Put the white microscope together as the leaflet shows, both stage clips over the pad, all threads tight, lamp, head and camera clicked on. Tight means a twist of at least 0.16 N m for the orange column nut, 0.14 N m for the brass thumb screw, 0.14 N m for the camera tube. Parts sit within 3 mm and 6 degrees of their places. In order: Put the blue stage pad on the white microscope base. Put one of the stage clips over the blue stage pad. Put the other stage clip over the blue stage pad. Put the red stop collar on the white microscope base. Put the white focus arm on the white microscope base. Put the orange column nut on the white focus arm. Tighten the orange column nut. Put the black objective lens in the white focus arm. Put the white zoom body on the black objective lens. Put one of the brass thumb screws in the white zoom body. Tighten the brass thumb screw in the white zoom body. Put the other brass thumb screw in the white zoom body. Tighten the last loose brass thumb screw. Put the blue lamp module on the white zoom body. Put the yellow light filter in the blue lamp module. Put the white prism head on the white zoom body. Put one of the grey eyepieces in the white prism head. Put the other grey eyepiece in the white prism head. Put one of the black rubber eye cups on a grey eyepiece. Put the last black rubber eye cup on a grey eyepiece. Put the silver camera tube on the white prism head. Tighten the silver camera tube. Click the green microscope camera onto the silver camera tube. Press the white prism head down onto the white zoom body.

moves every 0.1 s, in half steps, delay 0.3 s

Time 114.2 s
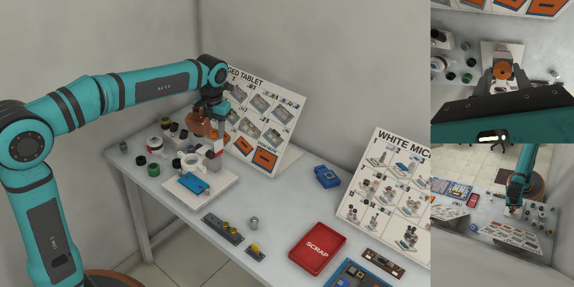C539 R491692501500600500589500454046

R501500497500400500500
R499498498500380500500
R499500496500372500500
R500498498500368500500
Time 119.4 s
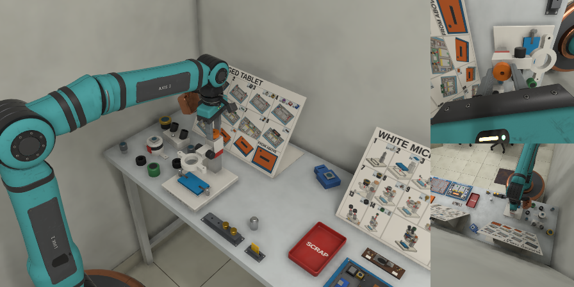C539 R492693501500600499432500427036

R501500498500632500500
R500500498502630500500
R500500498502630498500
R502500498502632498500
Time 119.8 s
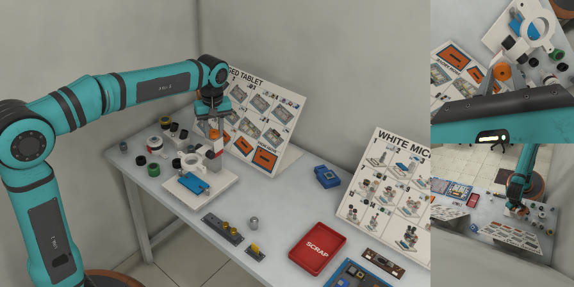C539 R492693501500600499400500494035

R501500497500632500500
R502500499500632500500
R501500499500632500500
R501500498499632497500
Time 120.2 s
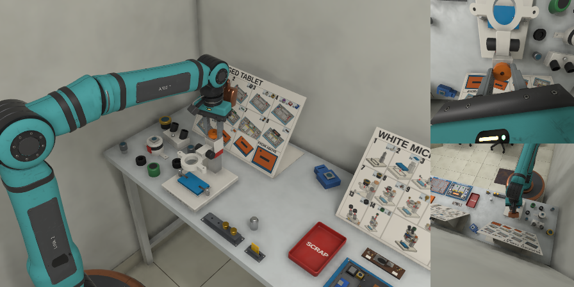C539 R492693501500600500417500556035

R502500496501632498500
R501500496500630498500
R500500496500630500500
R501498496500630500500
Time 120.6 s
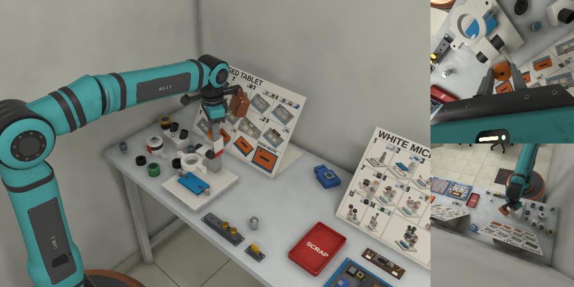C539 R492693501500600500489500599035

R501498497500632500500
R501498497499632498500
R502498496499632499500
R501498496500632500500
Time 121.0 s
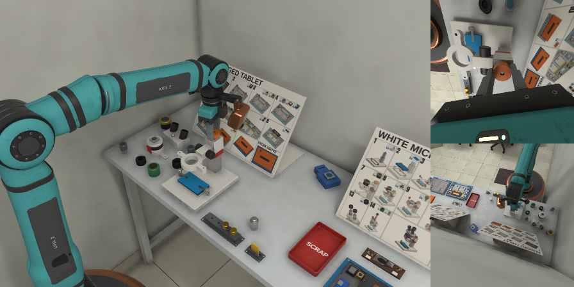C539 R492693501500600500552500585035

R502498496500632500500
R501498496500628500500
R500496496500606500500
R500496496500578500500
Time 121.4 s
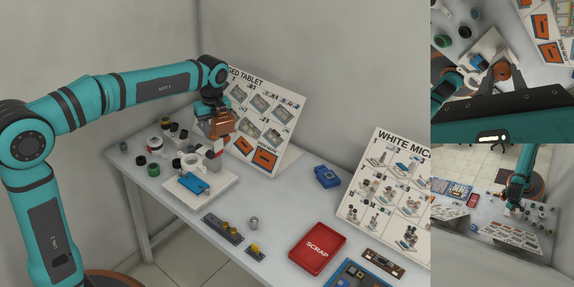C539 R492693501500600500597500526035

R501496496500546500500
hold
hold
hold
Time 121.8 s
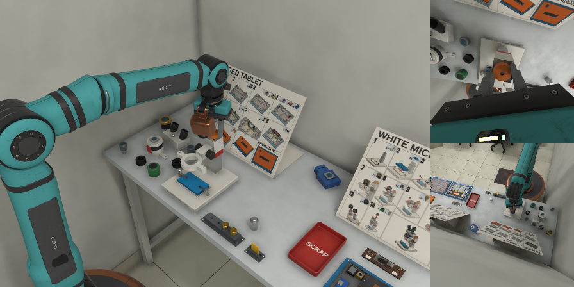C539 R492693501500600500593500463035

hold
R500496496500500500511
hold
hold
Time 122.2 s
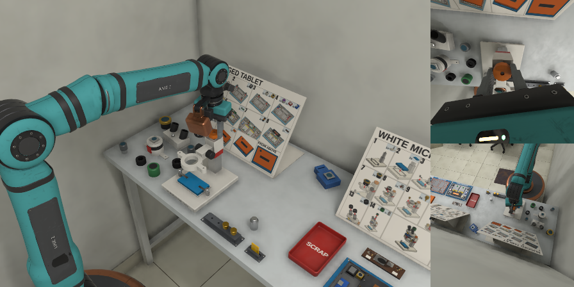C539 R492693501500600500589500454035

hold
hold
hold
R499500498500484500500
R499500498500466500500
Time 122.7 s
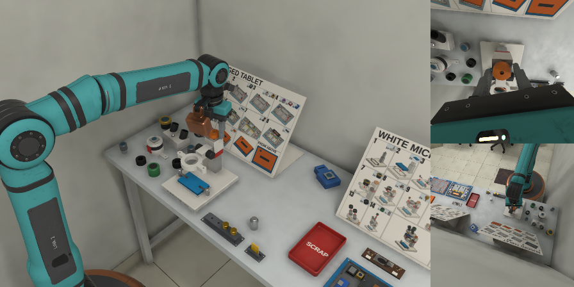C539 R492693501500600500589500454046

R499500498500436500500
R500500496500412500500
R501500496500396500500
R501498496500390500500
R500498498500388500500
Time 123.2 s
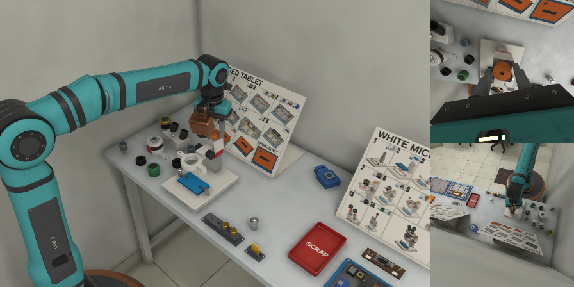C539 R492693501500600500597500475046

R498498498500386500500
R499500498500386500500
R499500497500386500500
R500500497500386500500
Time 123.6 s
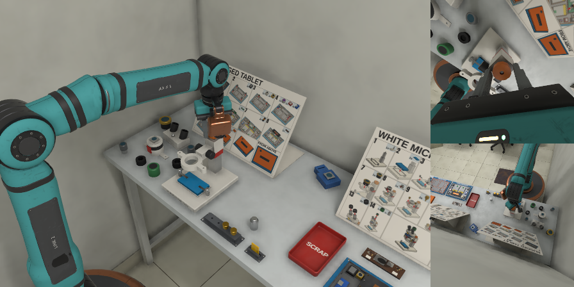C539 R492693501500600500593500537046

R500500497500386500500
R500498497500388500500
R501498497502392499500
R499498498502408499500
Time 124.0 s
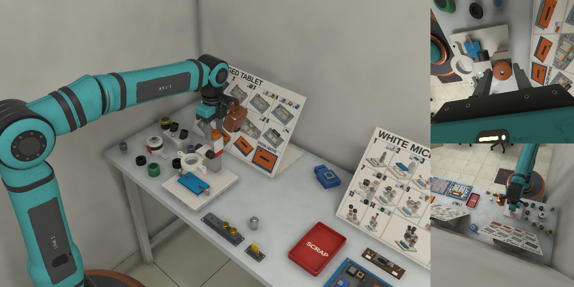C539 R492693501500600499550501586046

R499500496502432500500
R500500496500460500500
hold
hold
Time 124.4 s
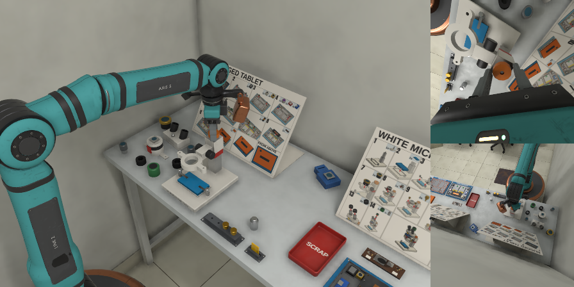C539 R492693501500600500494500600046

hold
hold
R498500498500500500497
hold
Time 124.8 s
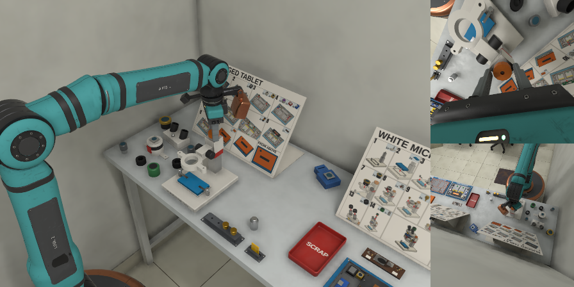C539 R492693501500600499481501598046

R498498498500500500497
R500498498
R500498498502500500497
hold
R501500496500500500497
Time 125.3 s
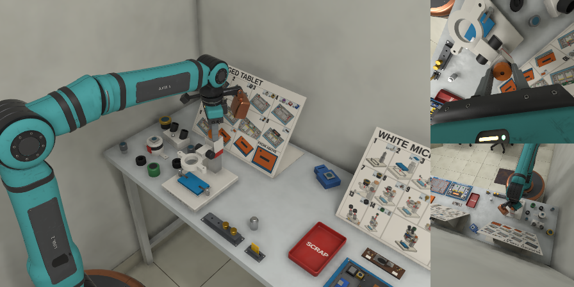C539 R492693501500600499481501598040

R501500496500500500500
R501500496500500500497
hold
hold
R500500498500506500500
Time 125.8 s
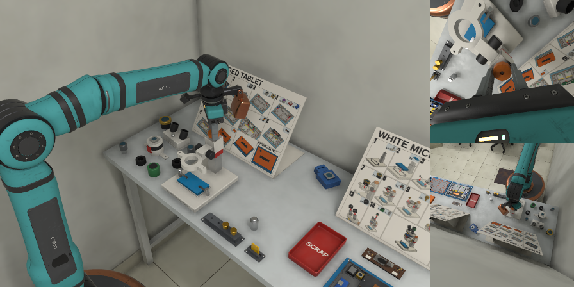C539 R492693501500600500481500598036

R500500498500512500500
R498500498500524500500
R498500498500532500500
R498500498500540500500
R500500496500542500500
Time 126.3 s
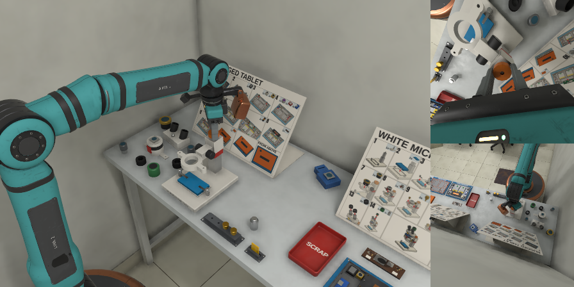C539 R492693501500600500487500599036

R500500496500536500500
R500500496500526500500
hold
hold
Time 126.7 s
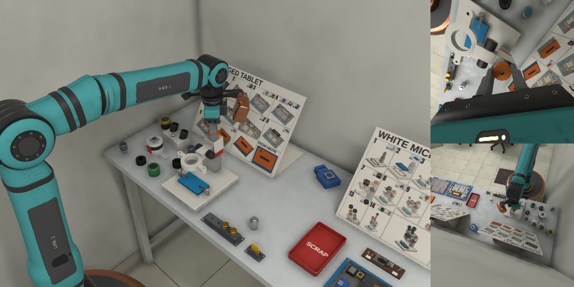C539 R492693501500600500510500600036

R499500496500502500500
hold
hold
R499500496500510500500
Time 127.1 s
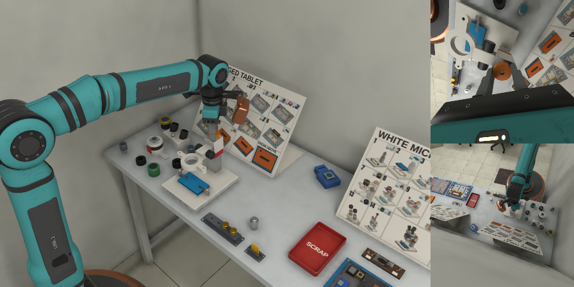C539 R492693501500600500516500599036

R499500496500520500500
R499500496500538500500
R499500496500554500500
R499500496500564500500
R499500496500568500500
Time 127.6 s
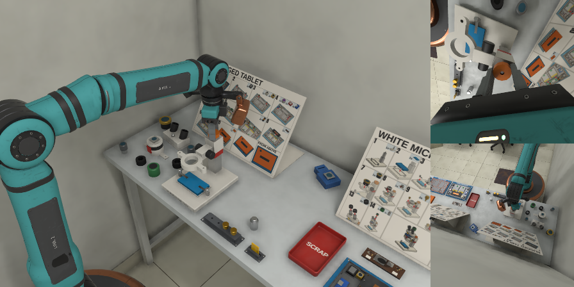C539 R492693501500600500525500597036

R500500496500570500500
R500500496500570500500
R500500497500570500500
R500500497500568500500
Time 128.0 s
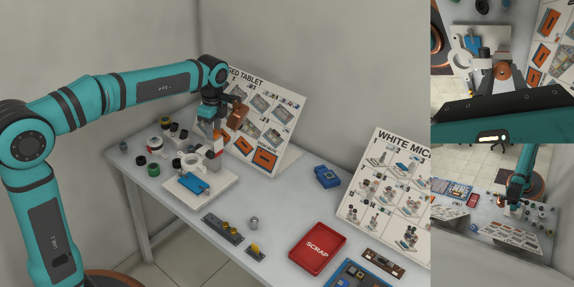C539 R492693501500600500555500584036

R500498497500556500500
R500498497500542500500
R499498497500524500500
hold
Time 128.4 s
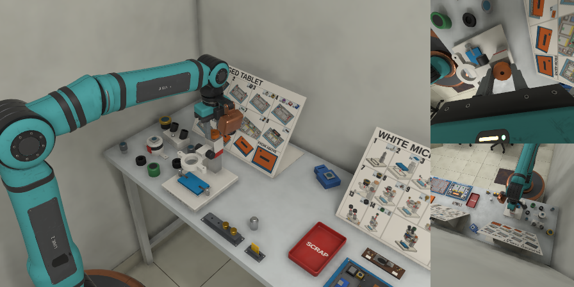C539 R492693501500600500583500556036

hold
hold
hold
hold
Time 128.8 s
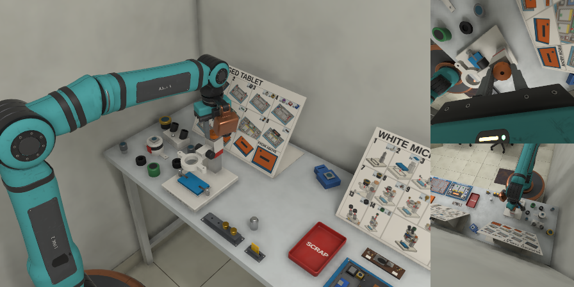C539 R492693501500600500590500544036

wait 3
R499498497500510500500
R499498497500524500500
R499498497500546500500
R499498497500564500500
R499498497500576500500
R500498498500582500500
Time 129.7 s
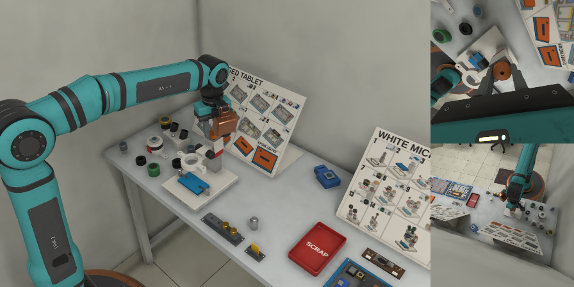C539 R492693501500600500593500537036

R500498498500582500500
R500498496500580500500
R500498496500566500500
R499498496500550500500
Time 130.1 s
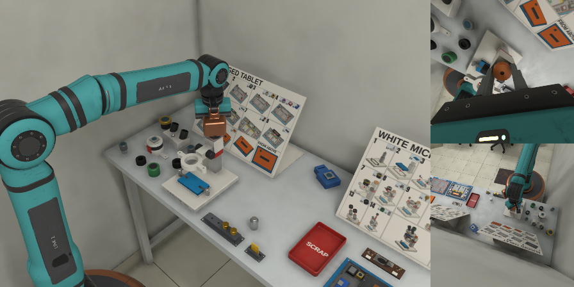C539 R492693501500600500600500494036

R499496496500528500500
hold
R500496496500504500500
hold
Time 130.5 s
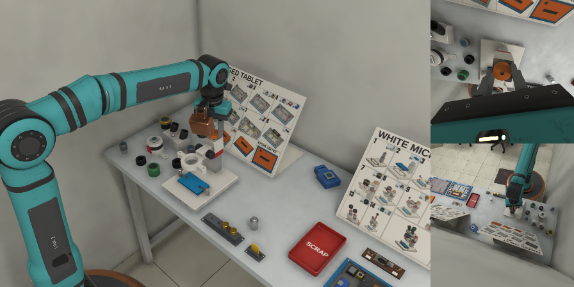C539 R491693501500600500591500459036

hold
R500496496500500500510
hold
hold
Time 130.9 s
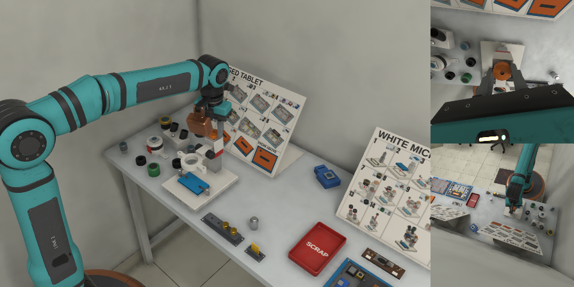C539 R491693501500600500590500456036

R499500498
hold
hold
hold
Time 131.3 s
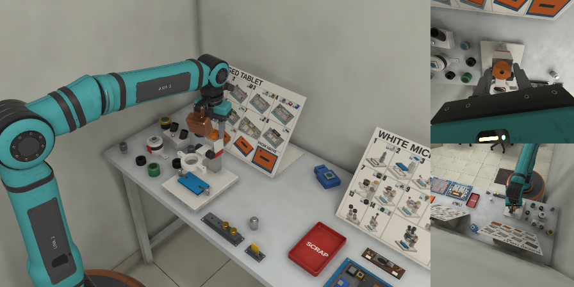C539 R491692501500600500590500456046

R501498497500484500500
R501498497500464500500
R501498497500432500500
R499500498502404499500
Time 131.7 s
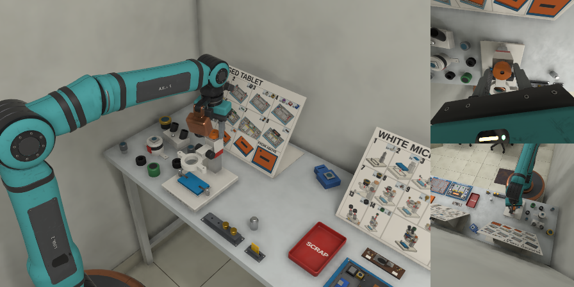C539 R491693501500600500590500456046

R499500496502386499500
R497500496500380500500
R498498496500378500500
R498498498500376500500
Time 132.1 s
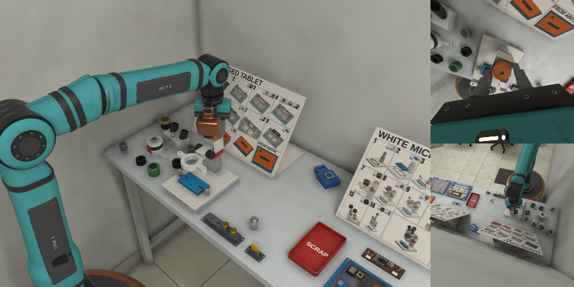C539 R492693501500600500600500503046

R499498497500376500500
R499500497501376498500
R500500497501378499500
R500500497500378500500
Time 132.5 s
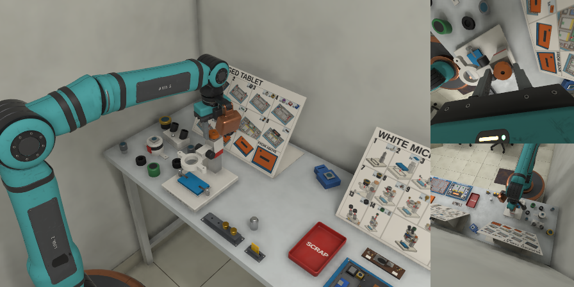C539 R491692501500600499574501568046

R501498497500376500500
R501500498500376500500
R500500498502376500500
R500500496502376500500
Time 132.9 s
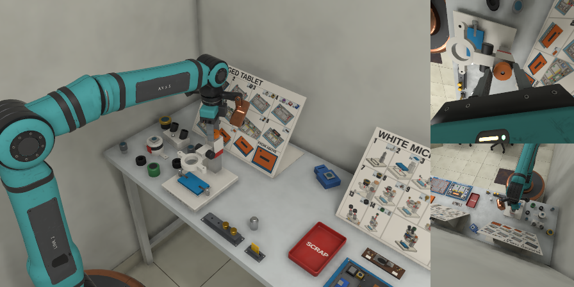C539 R492693501500600499512501599046

R501498496500376500500
R502498496500382500500
R501498498500402500500
R500498497501426501500
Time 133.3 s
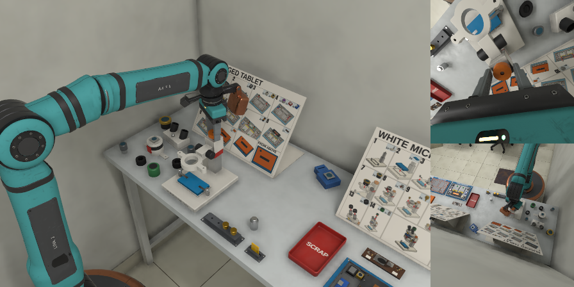C539 R492693501500600500443500582046

R500498497501456502500
hold
R499500498500494500500
hold
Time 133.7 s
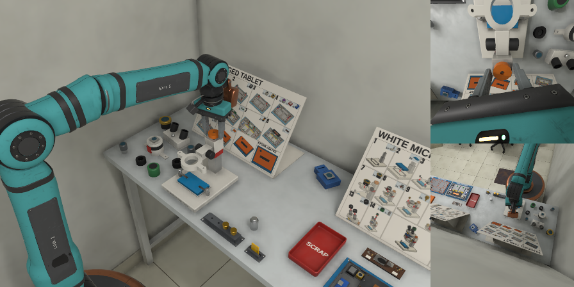C539 R492693501500600500413500549046

hold
hold
R501498497500500500497
hold
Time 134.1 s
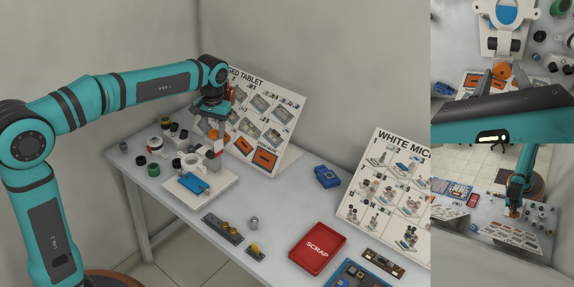C539 R492693501500600500410500544046

R501500497500500500497
hold
R500500496500500500497
hold
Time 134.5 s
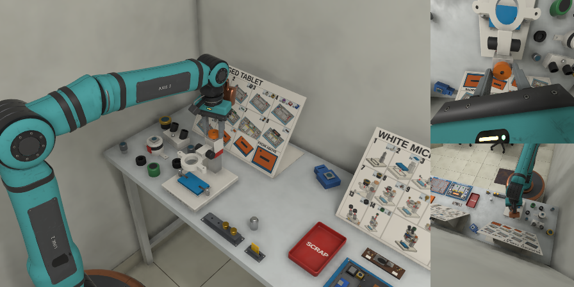C539 R492693501500600500410500544040

R500498496500500500497
hold
R501498497500500500497
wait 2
R501498497500510500500
R498498496500520500500
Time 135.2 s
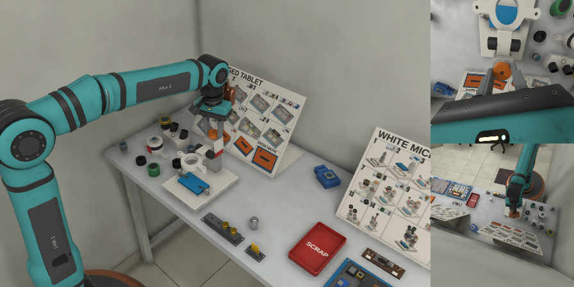C539 R492693501500600499410500544036

R500498496502540499500
R500498496502554499500
R500498496500566500500
R499498496500570500500
R499498496500572500500
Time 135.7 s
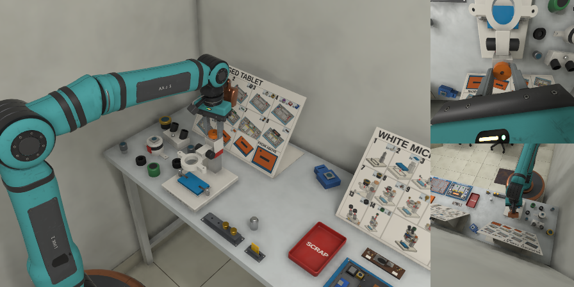C539 R492693501500600500415500553036

R498498496500570500500
R500498497500560500500
R499498497500546500500
hold
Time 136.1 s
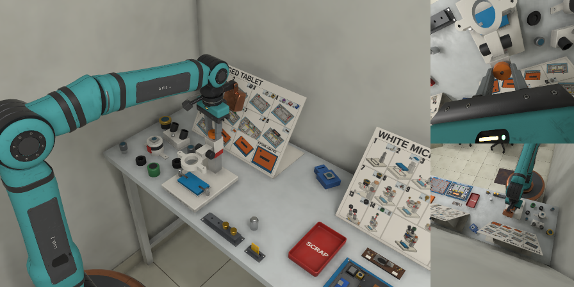C539 R492693501500600500441500581036

R502500496500514500500
hold
hold
hold
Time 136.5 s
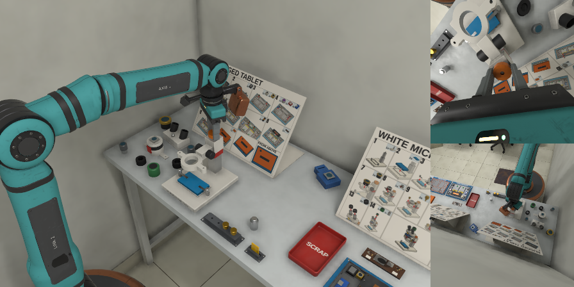C539 R492693501500600500466500594037

R501498496500506500500
R501498496500508500500
R501498496500514500500
R499498496500520500500
R499498496500520500500
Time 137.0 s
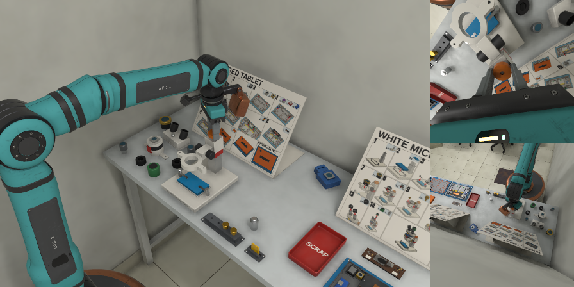C539 R492693501500600500468500595037

R499498496501516498500
R501498496500510498507
hold
hold
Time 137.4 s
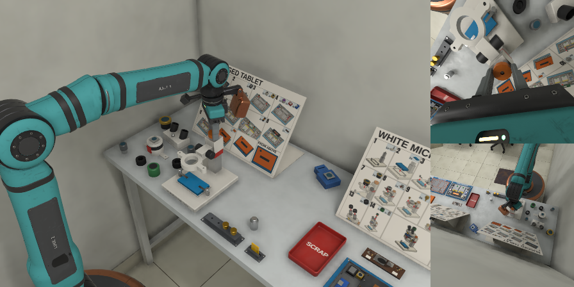C539 R492693501500600500476500597037

hold
hold
hold
R501498496500502500504
hold
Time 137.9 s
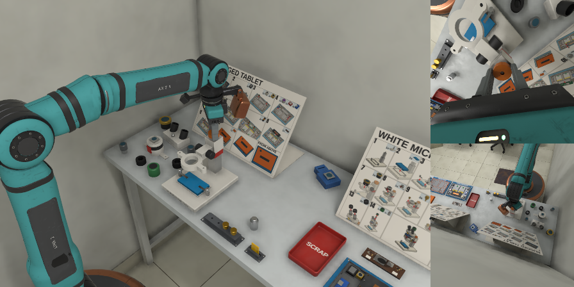C539 R492693501500600500479500598037

R501498496500506500500
R501498496500510500500
R501498496500518500500
R501498496500526500500
R501498496500530500500
R501500496500532500500
R500500496500532500500
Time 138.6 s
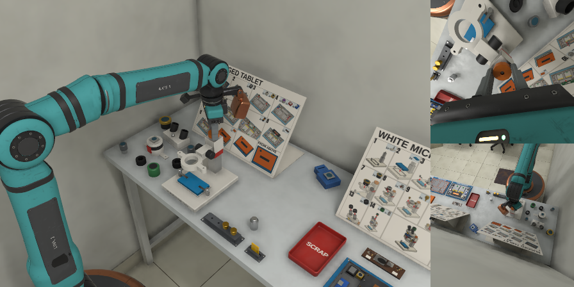C539 R492693501500600500484500599037

R500500496498532500500
R500500496498532500500
R500498496500530500500
R502498496500526500500
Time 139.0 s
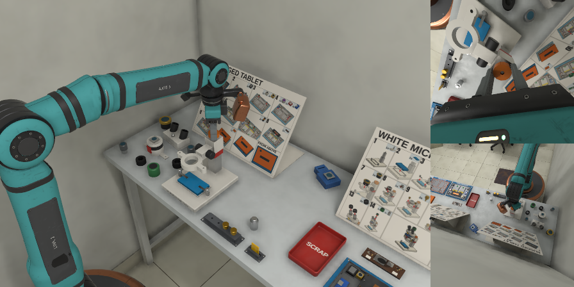C539 R492693501500600500499500600037

R501498496500520500500
R501498496500512500504
hold
hold
